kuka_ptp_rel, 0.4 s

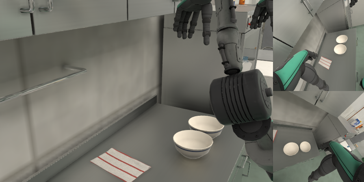R joints 159 1 -92 46 -71 105 -133, 429 30 1427, 0 0 -100, 100 0 0, 96, tips 15 -12 123, 21 106 124, 4 106 125, -13 107 122, -28 104 102. L joints 34 136 24 80 134 -103 10, 277 365 1426, 0 0 -100, -100 0 0, 96, tips 15 12 123, 21 -106 124, 4 -106 125, -13 -107 122, -28 -104 102. Torso joints 233. Camera -458 731 1548, 91 -24 -33, -25 -97 0

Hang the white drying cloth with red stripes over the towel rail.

L: PTP_REL {A1 3.93, A2 -6.01, A3 -5.20, A4 11.12, A5 -5.91, A6 5.77, A7 5.40}
L: GRIP(68.0)
L: SET_thumb({thumb_x 0.2, thumb_y -19.3, thumb_z 1.2})
L: SET_index({index_x -0.1, index_y 19.1, index_z 1.3})
L: SET_middle({middle_x 0.0, middle_y 17.6, middle_z 0.0})
L: SET_ring({ring_x 0.1, ring_y 18.0, ring_z 0.1})
L: SET_little({little_x 0.0, little_y 9.0, little_z 4.0})
